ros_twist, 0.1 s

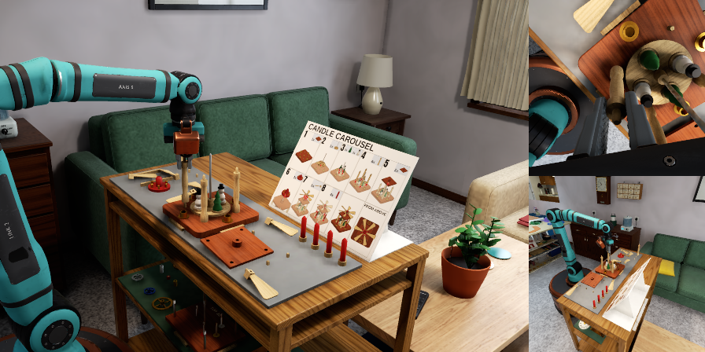R 504 45 170, 0 0 -100, 90 -45 0, 19. Base. Camera -205 -1133 675, 61 70 -36, 77 -64 4

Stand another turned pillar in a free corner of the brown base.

twist: {linear: {x: -0.003, y: -0.003, z: -0.026}, angular: {x: 0.00, y: 0.00, z: 0.00}}
gripper: {position: 0.008}
cmd_vel: {linear: {x: 0.000, y: 0.000}, angular: {z: 0.00}}
